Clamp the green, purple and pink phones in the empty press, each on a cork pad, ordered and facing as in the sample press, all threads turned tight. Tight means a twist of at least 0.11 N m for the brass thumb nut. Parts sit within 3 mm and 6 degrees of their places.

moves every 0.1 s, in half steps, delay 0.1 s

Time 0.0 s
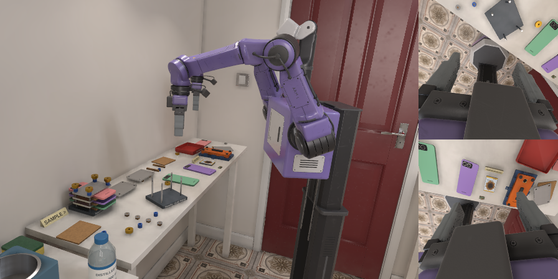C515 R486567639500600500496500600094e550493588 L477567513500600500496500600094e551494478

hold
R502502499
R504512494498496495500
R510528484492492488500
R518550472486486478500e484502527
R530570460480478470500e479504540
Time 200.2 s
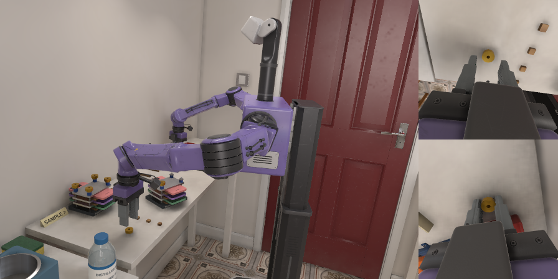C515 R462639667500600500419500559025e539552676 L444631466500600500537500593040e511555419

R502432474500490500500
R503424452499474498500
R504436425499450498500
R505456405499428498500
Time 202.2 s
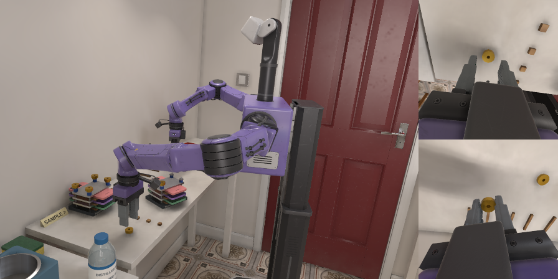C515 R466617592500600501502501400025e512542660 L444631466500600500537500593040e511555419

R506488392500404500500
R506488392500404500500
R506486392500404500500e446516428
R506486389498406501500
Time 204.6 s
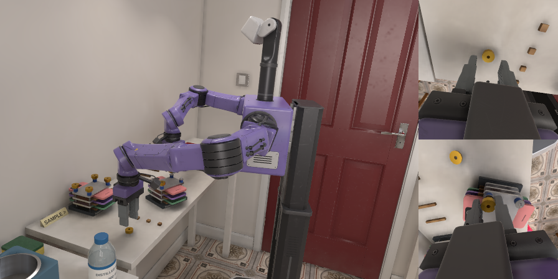C515 R468616540500600500592500462025e488548620 L444630466500600500537500593040e511555419

hold
R501508502
hold
hold
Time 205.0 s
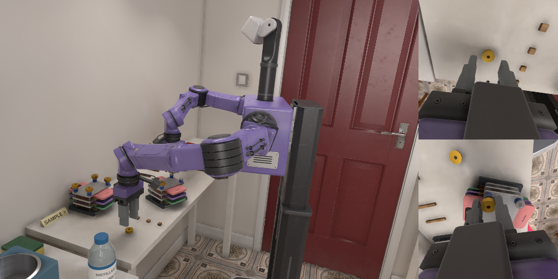C515 R468616540500600500592500462025e488548620 L444631466500600500537500593040e511555419

R501490502
R502474503
R504466509
R509472516e506488520
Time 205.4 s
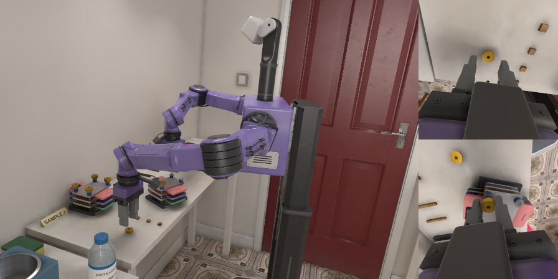C515 R468614540500600500592500462025e489547621 L444631466500600500537500593040e511555419

R509484516
hold
hold
hold
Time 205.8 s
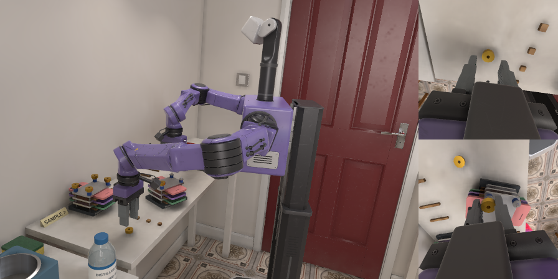C515 R470611542500600500592500462025e489545623 L444630466500600500537500593040e511555419

hold
R496506491
R493514483
R493520483
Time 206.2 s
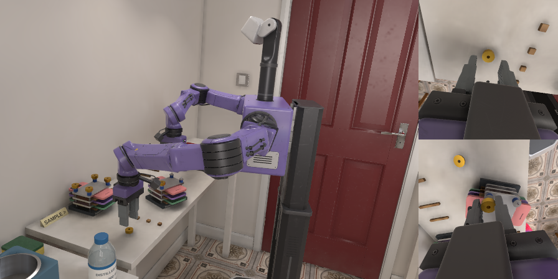C515 R469612542500600500592500462025e489545623 L444630466500600500537500593040e511555419

R495522489
R499522496
R500520500
R501514502
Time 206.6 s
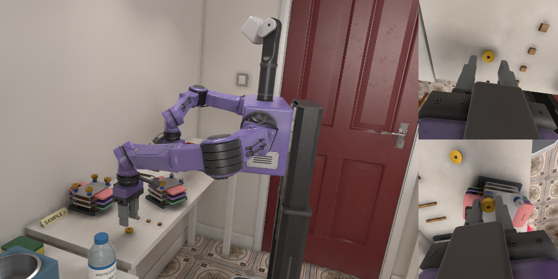C515 R468615540500600500592500462025e488547620 L444631466500600500537500593040e511555419

hold
hold
hold
hold
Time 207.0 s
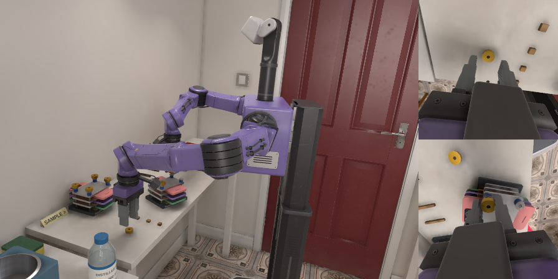C515 R468617540500600500592500462025e488548620 L444631466500600500537500593040e511555419

R498500501500548500500e502486499
R498500501500598500500
R498500501500636500500e507452488
R498500501501648502500
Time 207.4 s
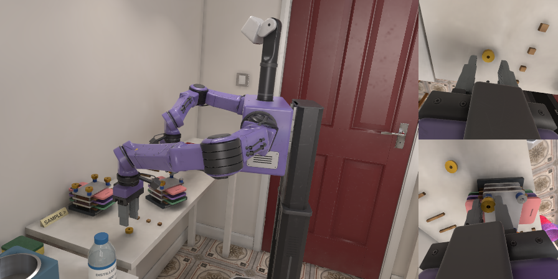C515 R468617540500600500582500442025e489546620 L444630466500600500537500593040e511555419

R498500501501650502500e510446483
R499498503500650500500
R501498502500650500500
R501500502500652500500e516442474
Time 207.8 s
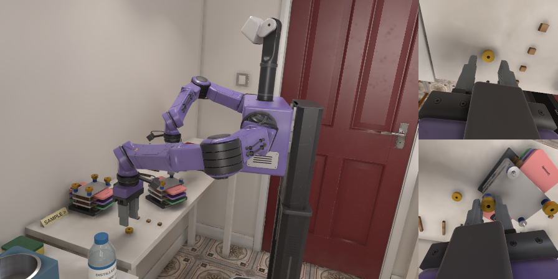C515 R468617540500600500498500400024e490537617 L444631466500600500537500593040e511555419

R501500502500652500500
R501500502500652500500
R501498502500652500500e526444463
R500498500500652500500
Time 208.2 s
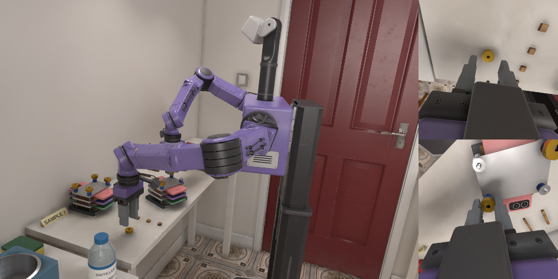C515 R468617540500600500421500438024e493527612 L444630466500600500537500593040e511555419

R500498500500652500500
R500498500500650500500e534446450
R500498500500650500500
R500498500500650500500
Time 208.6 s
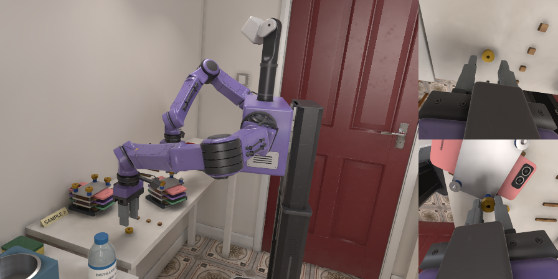C515 R469617540500600500401500511024e499517605 L444630466500600500537500593040e511555419

R499498498500652500500e540458441
R499498498500644500500
R499498498500602500500
R499496498500556500500
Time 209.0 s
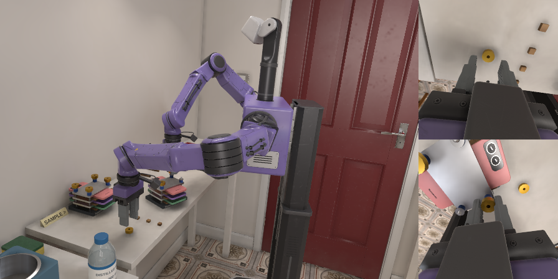C515 R469617540500600500453500588024e505510595 L444630466500600500537500593040e511555419

hold
hold
hold
hold
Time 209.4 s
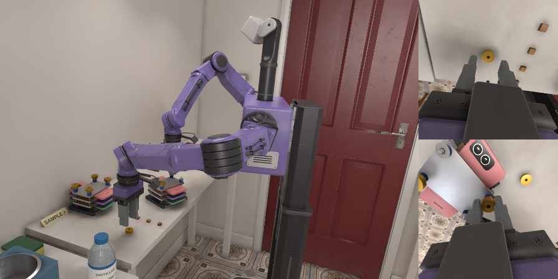C515 R469617540500600500467500594024e507508592 L444631466500600500537500593040e511555419

R500500500500500500500
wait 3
R500498500500448500510
R498498501500400500500
R498498501500364500500
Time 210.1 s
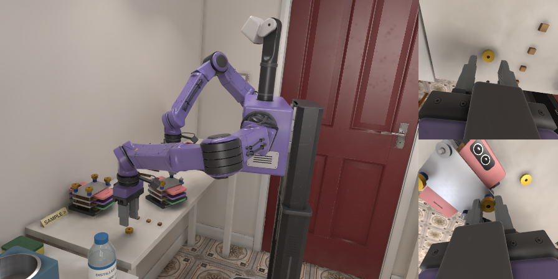C515 R469617540500600500467500594024e507508593 L444630466500600500536500593040e511555419

R498500501500354500500e459542557
R500500500501352502500
R500500500501350502500
R500500500500350500500e464554554
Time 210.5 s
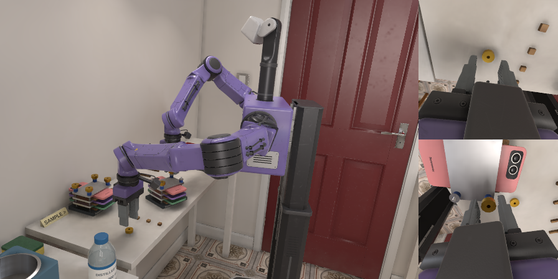C515 R469617540500600500407500536034e500515602 L444631466500600500537500593040e511555419

R500500500500350500500
R498500501500352500500
R498500501500352500500e474558540
R500500500500352500500
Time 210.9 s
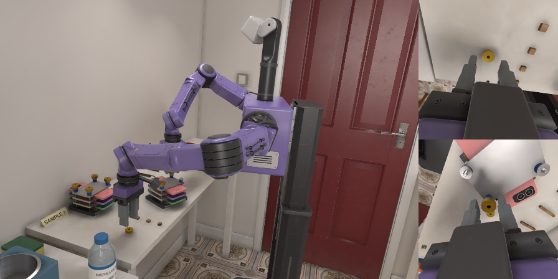C515 R469617540500600500413500451034e495523610 L444631466500600500537500593040e511555419

R500500500500352500500e478562535
R500500500498350501500
R498500501500350500500e484562530
R498500501500350500500
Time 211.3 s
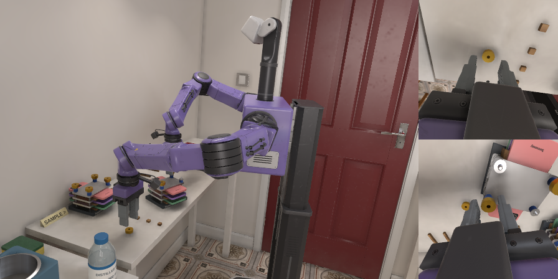C515 R469617540500600500481500402034e491533616 L444630466500600500536500593040e511555419

R500500500500352500500
R500500500500352500500e491560518
R500500500500360500500
R500500500500400500500
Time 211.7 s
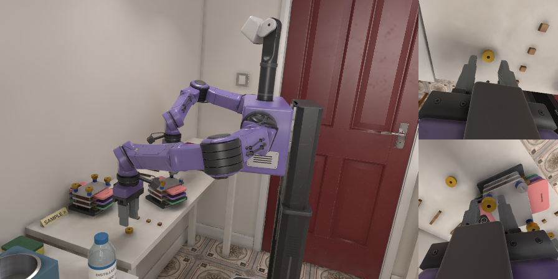C515 R469617540500600500563500422034e489543619 L444631466500600500537500593040e511555419

R500500500500446500500
R500500500500480500500
hold
R500500500
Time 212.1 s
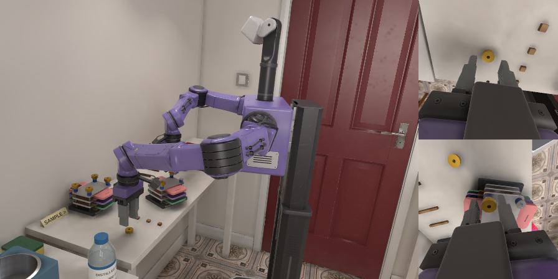C515 R469617540500600500590500457034e488548620 L444631466500600500537500593040e511555419

hold
R500500500500526500486
R500500500500574500500e503474493
R498500501500616500500
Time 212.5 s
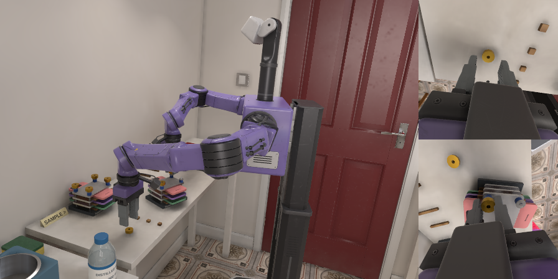C515 R469617540500600500587500451023e488548620 L444630466500600500537500593040e511555419

R500500500500642500500e508448487
R500500500500648500500
R500500500500652500500e512444482
R500500500500652500500
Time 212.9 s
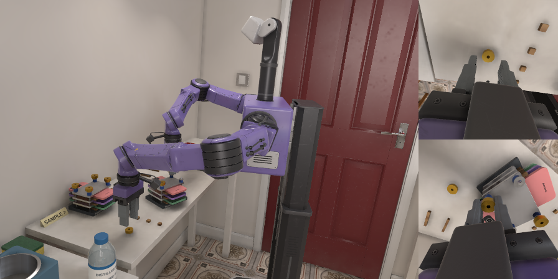C515 R469617540500600500526500403024e490540618 L444630466500600500537500593040e511555419

R500500500500652500500e516442474
R500500500500652500500
R500500500502650499500e521442466
R500500500502650499500
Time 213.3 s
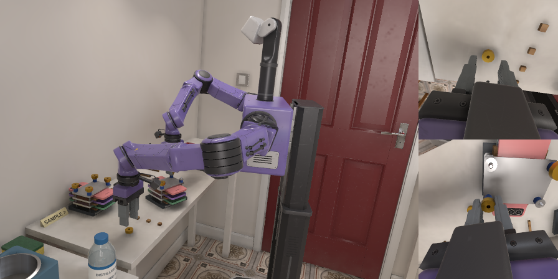C515 R469617540500600499450500413024e492530614 L444630466500600500537500593040e511555419

R500500500502652499500e527444458
R500498500500652500500
R500498500500652500500e532448451
R500498500502652499500
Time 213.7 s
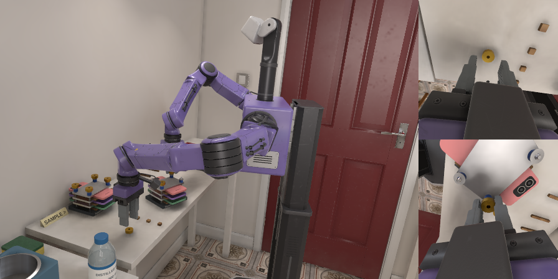C515 R469617540500600499400500494024e497520608 L444631466500600500537500593040e511555419

R500498500502652499500
R500498500502650499500e540458441
R500498500501650502500
R500498500501624502500
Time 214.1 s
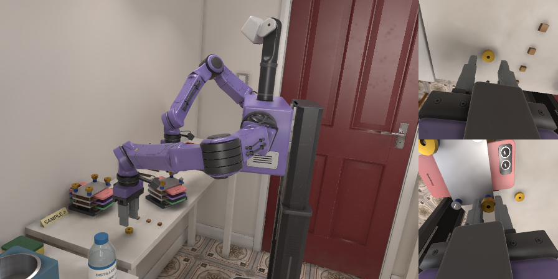C515 R469617540501600500432501573024e503512598 L444631466500600500537500593040e511555419

R500498500501578502500
hold
hold
R500498500500502500500
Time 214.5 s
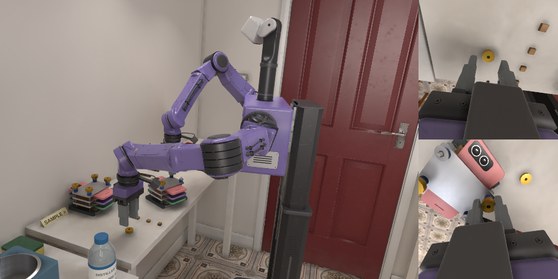C515 R469617540500600500470500595024e508508591 L444631466500600500537500593040e511555419

hold
R500498500500492500510
R500498500500452500500e481512525
R500498500500404500500
R500502500500370500500
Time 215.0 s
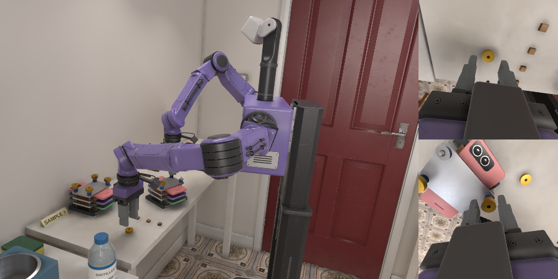C515 R469617540500600500464500593034e507508592 L444630466500600500537500593040e511555419

R498502501500356500500
R498500501500352500500e460546559
R500500500500352500500
R500500500500352500500
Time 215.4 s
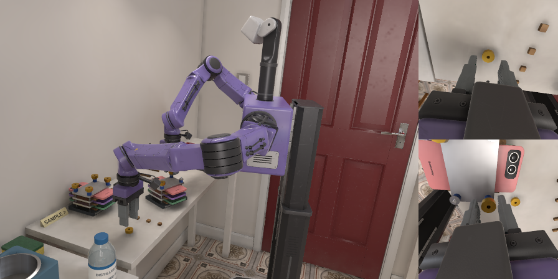C515 R469617540500600500408500540034e500514601 L444631466500600500537500593040e511555419

R500500500500352500500e468556549
R500500500500352500500
R499500503498352501500
R498500501498350501500e475560539
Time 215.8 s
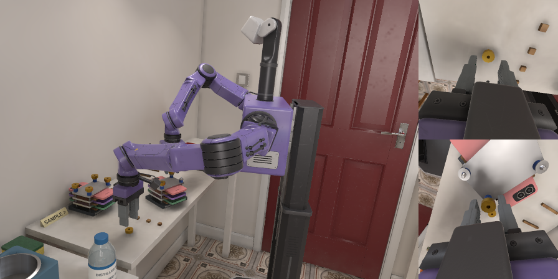C515 R469617540501600500410501456034e495524610 L444631466500600500537500593040e511555419

R501500502500350500500
R500500500500350500500e480562528
R500500500500352500500
R500500500500352500500e487558523
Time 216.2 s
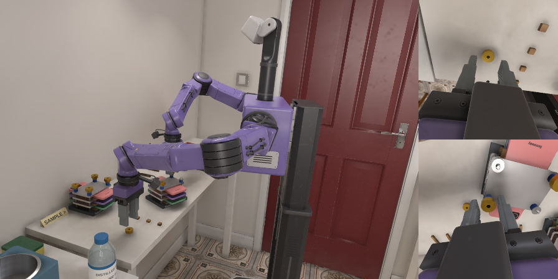C515 R469617540500600500466500406034e491533616 L444630466500600500537500593040e511555419

R500500500498352501500
R500502500498350501500e490560517
R500500500500358500500
R501500502500398500500
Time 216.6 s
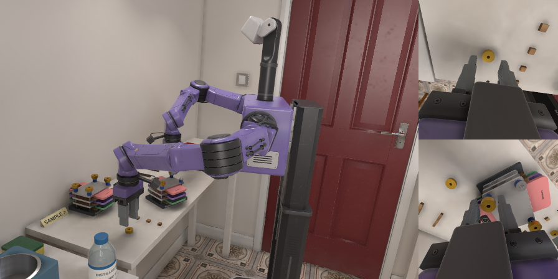C515 R468617540500600500559500419034e489543619 L444631466500600500537500593040e511555419

hold
R500500500
hold
hold
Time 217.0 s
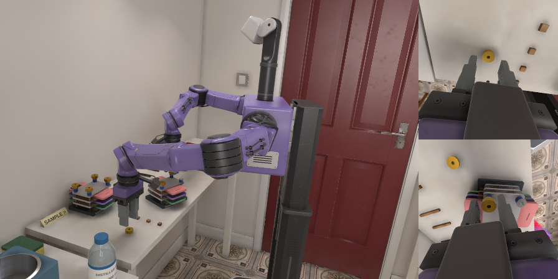C515 R468617540500600500588500452034e488547621 L444631466500600500536500593040e511555419

R500500500500500500500
hold
R501500502500526500486e500500500
R501500502500574500500
R500500500500616500500
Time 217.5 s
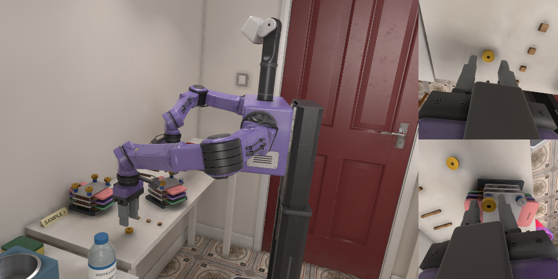C515 R469617540500600500584500446024e488547620 L444631466500600500537500593040e511555419

R500500500500640500500e508446483
R500500500500650500500
R500500500500652500500e513444479
R500500500500652500500
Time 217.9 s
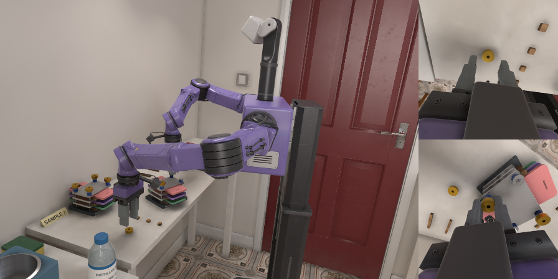C515 R469617540500600500520500402024e490539618 L444630466500600500537500593040e511555419

R500500500502652499500e515444473
R500500500502652499500
R500500500502652499500e521444466
R500500500501650502500
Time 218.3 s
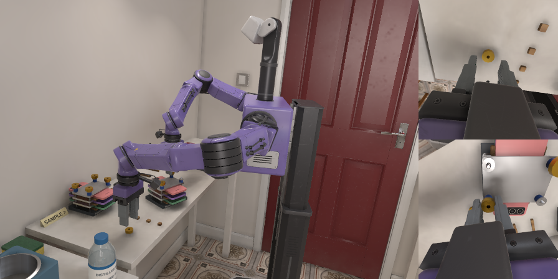C515 R469617540500600500446500416024e492530614 L444630466500600500537500593040e511555419

R500500500501650502500e528444459
R500500500500650500500
R500500500500652500500
R500500500500652500500e534450447
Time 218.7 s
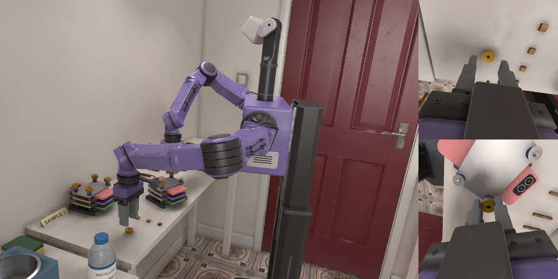C515 R469617540500600500400500499024e497520607 L444630466500600500537500593040e511555419

R500500500502652499500
R500500500502652499500
R500498500500652500500
R500498500501624502500e535472449
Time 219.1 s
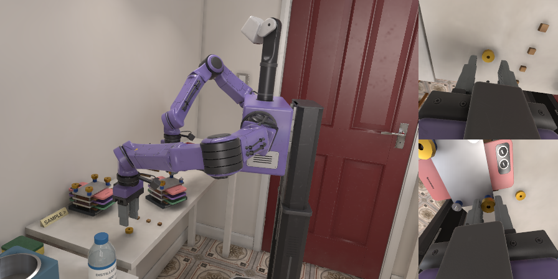C515 R469617540501600500436501577024e503512598 L444631466500600500537500593040e511555419

R500498500501578502500
hold
hold
hold
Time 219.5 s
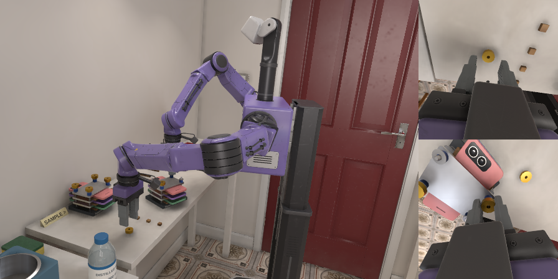C515 R469617540500600500476500597024e507508592 L444631466500600500537500593040e511555419

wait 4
R500496500
hold
hold
R500496500500452500510
R500496500500402500500
R501500502500366500500
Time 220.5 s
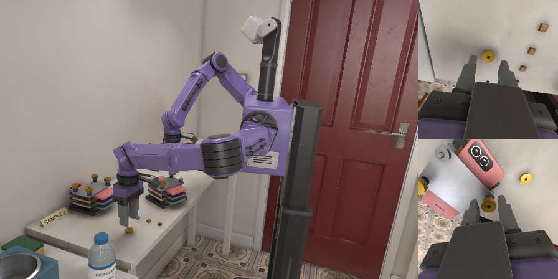C515 R469617540500600500464500593034e507508592 L444630466500600500536500593040e511555419

R501502502500354500500e459540560
R500502500500352500500
R500500500500352500500
R500500500500352500500e465554551
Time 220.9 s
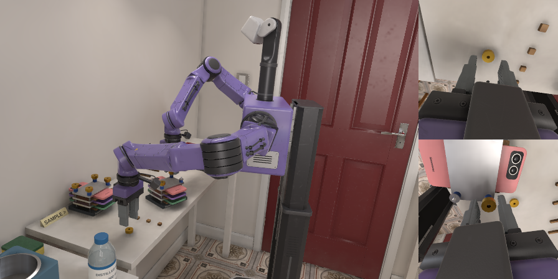C515 R469617540500600500411500545034e501514602 L444631466500600500537500593040e511555419

R500500500500352500500
R500500500500352500500
R498500501500350500500e473558542
R498500501500350500500
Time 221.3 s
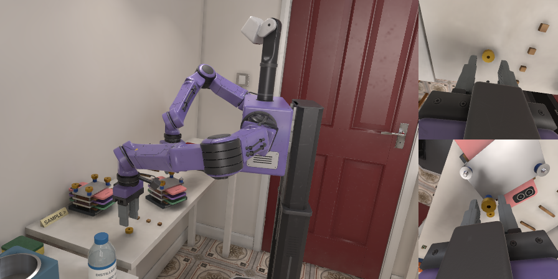C515 R469617540500600500413500451034e495523610 L444631466500600500537500593040e511555419

R500500500500350500500e477564537
R500500500498352501500
R500500500498352501500
R501500502500352500500e487558523
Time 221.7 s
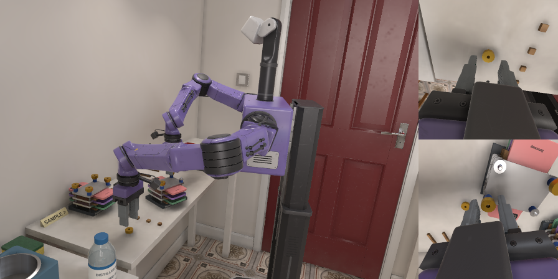C515 R469617540500600500482500402034e491533616 L444631466500600500537500593040e511555419

R501500502500350500500
R500500500500350500500
R498500501500358500500e492554513
R500500500500400500500
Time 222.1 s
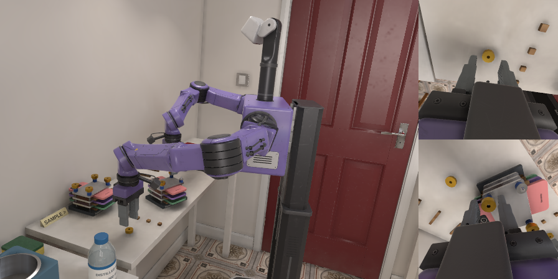C515 R469617540500600500563500423034e489543619 L444631466500600500537500593040e511555419

R500500500500446500500
hold
hold
hold
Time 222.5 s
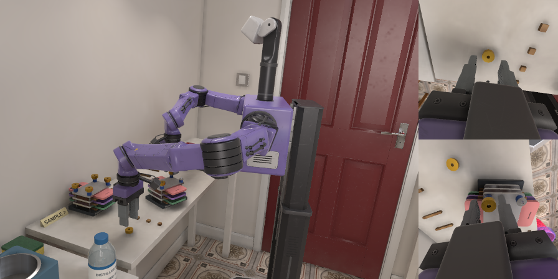C515 R469617540500600500585500448034e488548620 L444631466500600500537500593040e511555419

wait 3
R501502502
hold
hold
R500500500
hold
hold
R500500500500548500486
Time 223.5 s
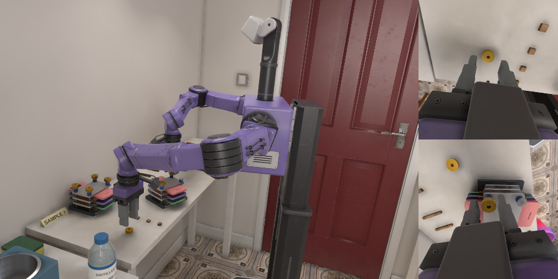C515 R469617540500600500585500448034e488548621 L444631466500600500537500593040e511555419

R500500500500598500500e504464492
R500500500500636500500
R500500500500648500500e509448484
R500500500500650500500
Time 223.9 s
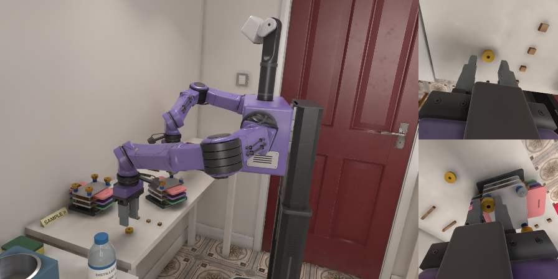C515 R469617540500600500556500417024e489543619 L444630466500600500536500593040e511555419

R500500500500652500500e513446479
R500500500500652500500
R500500500500652500500
R500500500502652499500e521440466
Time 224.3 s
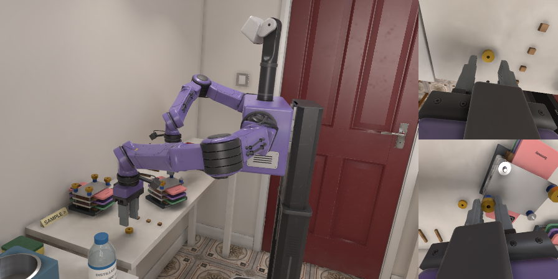C515 R469617540500600499471499404024e491534616 L444631466500600500537500593040e511555419

R500500500502652499500
R500498500502650499500e525446461
R500498500502650499500
R500498500500650500500
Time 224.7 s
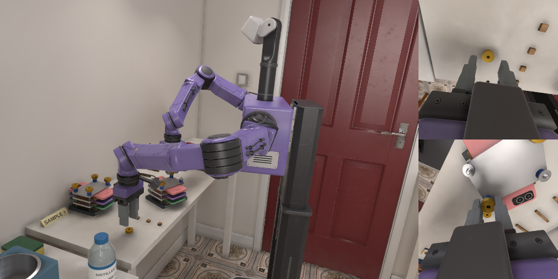C515 R469617540500600499412500452024e495523610 L444631466500600500537500593040e511555419

R500498500501652502500e535448449
R500498500501652502500
R500498500500652500500
R500498500500652500500
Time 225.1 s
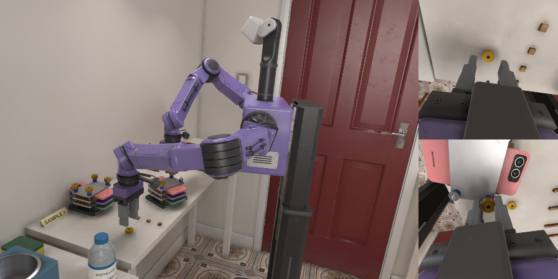C515 R469617540500600500407500537024e500515602 L444631466500600500537500593040e511555419

R500498500500644500500e538466442
R500498500500602500500
R500498500500554500500
hold
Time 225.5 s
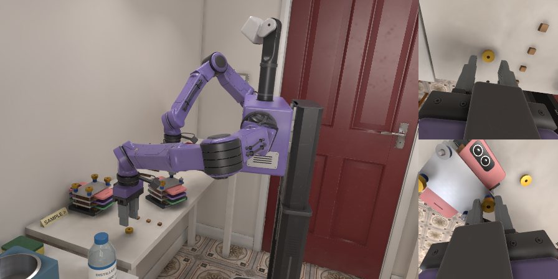C515 R469617540500600500473500596024e507509593 L444630466500600500537500593040e511555419

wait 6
R500496500
hold
hold
R500496500500452500510
